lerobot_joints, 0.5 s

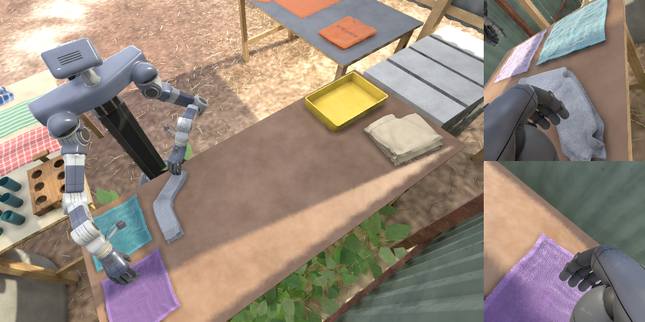R joints 39 67 -41 61 38 -78 11, 667 -365 942, 0 5 -100, 99 -16 0, 54, tips 15 12 125, 21 82 126, 4 82 126, -13 82 122, -27 84 109. L joints 59 41 -82 118 66 -76 -25, 373 55 865, 4 -13 -99, -32 94 -13, 57, tips 15 -11 124, 21 -83 125, 4 -83 125, -13 -83 121, -28 -85 110. Torso joints 521. Base. Camera 1164 -117 1959, -43 32 -84, 70 70 -9
{"right_j1.pos": 38.7, "right_j2.pos": 67.1, "right_j3.pos": -41.4, "right_j4.pos": 61.5, "right_j5.pos": 38.0, "right_j6.pos": -78.0, "right_j7.pos": 10.7, "right_grip.pos": 57, "right_thumb_x.pos": 14.7, "right_thumb_y.pos": 12.1, "right_thumb_z.pos": 124.6, "right_index_x.pos": 21.3, "right_index_y.pos": 81.5, "right_index_z.pos": 125.6, "right_middle_x.pos": 3.7, "right_middle_y.pos": 81.6, "right_middle_z.pos": 125.7, "right_ring_x.pos": -12.6, "right_ring_y.pos": 82.1, "right_ring_z.pos": 121.9, "right_little_x.pos": -27.2, "right_little_y.pos": 83.9, "right_little_z.pos": 109.3, "left_j1.pos": 59.4, "left_j2.pos": 40.8, "left_j3.pos": -81.9, "left_j4.pos": 117.9, "left_j5.pos": 65.6, "left_j6.pos": -75.5, "left_j7.pos": -25.2, "left_grip.pos": 60, "left_thumb_x.pos": 14.7, "left_thumb_y.pos": -10.5, "left_thumb_z.pos": 124.4, "left_index_x.pos": 21.3, "left_index_y.pos": -82.8, "left_index_z.pos": 125.5, "left_middle_x.pos": 4.0, "left_middle_y.pos": -83.1, "left_middle_z.pos": 125.5, "left_ring_x.pos": -12.6, "left_ring_y.pos": -83.4, "left_ring_z.pos": 121.3, "left_little_x.pos": -27.9, "left_little_y.pos": -85.2, "left_little_z.pos": 109.5, "t1.pos": 521.1, "forward.pos": 0.0, "left.pos": 0.0, "turn_left.pos": 0.0}

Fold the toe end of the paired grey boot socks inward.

{"right_j1.pos": 38.7, "right_j2.pos": 67.1, "right_j3.pos": -41.4, "right_j4.pos": 61.4, "right_j5.pos": 38.0, "right_j6.pos": -78.0, "right_j7.pos": 10.7, "right_grip.pos": 57, "right_thumb_x.pos": 14.8, "right_thumb_y.pos": 11.9, "right_thumb_z.pos": 124.5, "right_index_x.pos": 21.3, "right_index_y.pos": 81.3, "right_index_z.pos": 125.6, "right_middle_x.pos": 3.8, "right_middle_y.pos": 81.7, "right_middle_z.pos": 125.7, "right_ring_x.pos": -12.5, "right_ring_y.pos": 82.0, "right_ring_z.pos": 121.9, "right_little_x.pos": -27.5, "right_little_y.pos": 83.5, "right_little_z.pos": 109.3, "left_j1.pos": 64.9, "left_j2.pos": 35.4, "left_j3.pos": -88.6, "left_j4.pos": 115.5, "left_j5.pos": 62.1, "left_j6.pos": -71.5, "left_j7.pos": -31.4, "left_grip.pos": 59, "left_thumb_x.pos": 14.7, "left_thumb_y.pos": -11.4, "left_thumb_z.pos": 124.4, "left_index_x.pos": 21.3, "left_index_y.pos": -83.2, "left_index_z.pos": 125.5, "left_middle_x.pos": 4.0, "left_middle_y.pos": -83.4, "left_middle_z.pos": 125.4, "left_ring_x.pos": -12.7, "left_ring_y.pos": -83.3, "left_ring_z.pos": 121.3, "left_little_x.pos": -27.9, "left_little_y.pos": -84.5, "left_little_z.pos": 109.5, "t1.pos": 521.1, "forward.pos": 0.0, "left.pos": 0.0, "turn_left.pos": 0.0}
